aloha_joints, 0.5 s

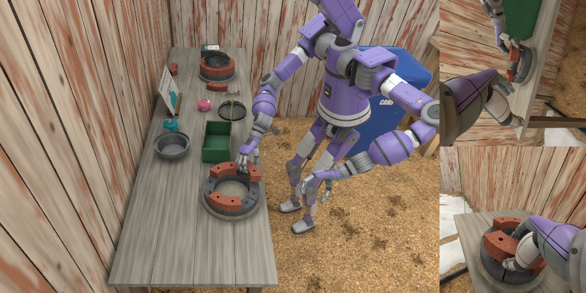R joints 66 -2 -72 64 21 -40 62, 546 209 125, 7 42 -90, 94 28 20, 40, tips 15 17 124, 22 73 125, 4 72 125, -12 75 121. L joints 93 101 -119 112 -67 -6 99, 380 450 151, 52 33 -79, -68 71 -15, 62, tips 15 -9 125, 21 -85 126, 4 -85 126, -12 -86 122. Torso joints 513. Base. Camera 1000 1052 1109, -26 -70 -67, -94 34 1
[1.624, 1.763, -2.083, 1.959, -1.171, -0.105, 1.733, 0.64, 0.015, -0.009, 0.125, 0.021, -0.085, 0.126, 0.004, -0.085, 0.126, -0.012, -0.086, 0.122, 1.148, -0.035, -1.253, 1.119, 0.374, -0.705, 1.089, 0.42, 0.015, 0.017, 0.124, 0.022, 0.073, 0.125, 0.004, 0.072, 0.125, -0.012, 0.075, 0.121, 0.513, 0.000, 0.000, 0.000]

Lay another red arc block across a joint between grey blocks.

[1.623, 1.764, -2.083, 1.960, -1.171, -0.105, 1.732, 0.64, 0.015, -0.008, 0.125, 0.021, -0.085, 0.126, 0.004, -0.085, 0.126, -0.012, -0.087, 0.122, 1.165, -0.043, -1.350, 1.041, 0.369, -0.619, 1.168, 0.27, 0.019, 0.059, 0.109, 0.021, 0.050, 0.119, 0.004, 0.058, 0.121, -0.012, 0.070, 0.121, 0.513, 0.000, 0.000, 0.000]
